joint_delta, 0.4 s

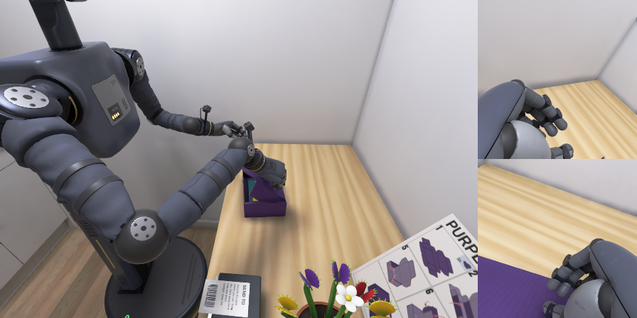R joints 54 29 -68 96 40 -59 74, 577 -14 154, -8 44 -90, 100 -1 -9, 12, tips 14 33 124, 21 60 125, 4 61 125, -13 61 122, -27 63 110. L joints -8 35 -31 129 -36 -71 138, 479 232 175, 81 -30 -50, -37 -93 -4, 16, tips 15 -31 125, 21 -62 125, 4 -62 125, -13 -63 122, -28 -65 110. Torso joints 788. Base. Camera 511 -621 660, -5 82 -57, 100 3 -4

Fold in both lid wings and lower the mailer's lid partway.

R471508493517469511517502t499498501i500501500m500500500r500500500l500500500 L506556462543467482383506t500502500i500497500m500497501r500496500l500497500 B500500500
